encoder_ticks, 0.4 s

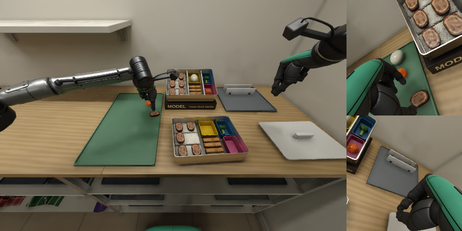R joints 69 72 -32 117 65 -97 48, 489 -339 204, 1 1 -100, 96 -27 0, 0, tips 14 38 124, 18 49 125, 6 44 71, -10 41 64, -22 39 57. L joints 102 35 -93 98 57 -78 77, 590 90 74, 0 -1 -100, -98 -18 0, 28, tips 15 -17 124, 15 -76 125, 6 -44 74, -10 -40 66, -21 -39 60. Torso joints 225. Base. Head 0 34. Camera 153 -1 401, 74 0 -67, -1 -100 0
2829,2871,1685,3384,2790,950,2590,0,14,38,124,18,49,125,6,44,71,-10,41,64,-22,39,57,3205,2450,994,3163,2694,1156,2924,28,15,-17,124,15,-76,125,6,-44,74,-10,-40,66,-21,-39,60,225,0,0,2048,2044,2433

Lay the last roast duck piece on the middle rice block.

2830,2871,1685,3384,2790,949,2590,0,15,42,123,17,51,125,6,44,71,-10,41,64,-21,39,57,3167,2445,952,3164,2634,1194,2976,28,15,-18,124,15,-76,125,6,-44,75,-10,-40,67,-21,-39,60,224,0,0,2048,2045,2432
